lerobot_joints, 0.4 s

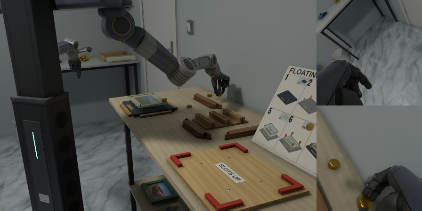R joints 43 54 -54 47 34 -42 10, 684 -428 51, 14 -3 -99, 96 -24 14, 19, tips 16 31 123, 24 66 125, 6 65 125, -10 42 57, -21 41 52. L joints 42 62 -51 48 25 -63 31, 664 467 113, 0 0 -100, -83 -56 0, 25, tips 15 -19 125, 15 -75 126, 6 -43 74, -10 -40 66, -22 -39 60. Torso joints 633. Base. Camera -875 -806 463, 87 41 -28, 41 -91 -5
{"right_j1.pos": 43.4, "right_j2.pos": 53.5, "right_j3.pos": -53.9, "right_j4.pos": 46.7, "right_j5.pos": 33.6, "right_j6.pos": -41.5, "right_j7.pos": 10.4, "right_grip.pos": 20, "right_thumb_x.pos": 15.6, "right_thumb_y.pos": 31.2, "right_thumb_z.pos": 123.3, "right_index_x.pos": 23.8, "right_index_y.pos": 65.7, "right_index_z.pos": 125.1, "right_middle_x.pos": 5.6, "right_middle_y.pos": 64.7, "right_middle_z.pos": 124.5, "right_ring_x.pos": -10.2, "right_ring_y.pos": 41.6, "right_ring_z.pos": 56.7, "right_little_x.pos": -21.5, "right_little_y.pos": 41.0, "right_little_z.pos": 51.6, "left_j1.pos": 42.1, "left_j2.pos": 61.8, "left_j3.pos": -51.3, "left_j4.pos": 47.9, "left_j5.pos": 25.1, "left_j6.pos": -62.7, "left_j7.pos": 31.3, "left_grip.pos": 26, "left_thumb_x.pos": 14.9, "left_thumb_y.pos": -19.4, "left_thumb_z.pos": 124.5, "left_index_x.pos": 15.3, "left_index_y.pos": -74.6, "left_index_z.pos": 125.7, "left_middle_x.pos": 6.3, "left_middle_y.pos": -43.4, "left_middle_z.pos": 73.9, "left_ring_x.pos": -9.6, "left_ring_y.pos": -39.9, "left_ring_z.pos": 65.9, "left_little_x.pos": -21.6, "left_little_y.pos": -38.6, "left_little_z.pos": 59.9, "t1.pos": 632.8, "forward.pos": 0.0, "left.pos": 0.0, "turn_left.pos": 0.0}

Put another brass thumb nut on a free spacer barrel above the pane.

{"right_j1.pos": 45.9, "right_j2.pos": 48.7, "right_j3.pos": -57.9, "right_j4.pos": 67.2, "right_j5.pos": 28.1, "right_j6.pos": -52.5, "right_j7.pos": 16.9, "right_grip.pos": 4, "right_thumb_x.pos": 16.7, "right_thumb_y.pos": 45.7, "right_thumb_z.pos": 119.3, "right_index_x.pos": 22.8, "right_index_y.pos": 58.2, "right_index_z.pos": 123.1, "right_middle_x.pos": 5.6, "right_middle_y.pos": 58.2, "right_middle_z.pos": 122.5, "right_ring_x.pos": -10.2, "right_ring_y.pos": 42.8, "right_ring_z.pos": 55.6, "right_little_x.pos": -21.4, "right_little_y.pos": 41.9, "right_little_z.pos": 50.7, "left_j1.pos": 42.0, "left_j2.pos": 61.8, "left_j3.pos": -51.3, "left_j4.pos": 47.8, "left_j5.pos": 25.2, "left_j6.pos": -62.6, "left_j7.pos": 31.3, "left_grip.pos": 26, "left_thumb_x.pos": 14.7, "left_thumb_y.pos": -19.7, "left_thumb_z.pos": 124.5, "left_index_x.pos": 15.3, "left_index_y.pos": -74.5, "left_index_z.pos": 125.7, "left_middle_x.pos": 6.3, "left_middle_y.pos": -43.2, "left_middle_z.pos": 73.6, "left_ring_x.pos": -9.6, "left_ring_y.pos": -39.8, "left_ring_z.pos": 65.9, "left_little_x.pos": -21.5, "left_little_y.pos": -38.6, "left_little_z.pos": 60.0, "t1.pos": 632.9, "forward.pos": 0.0, "left.pos": 0.0, "turn_left.pos": 0.0}
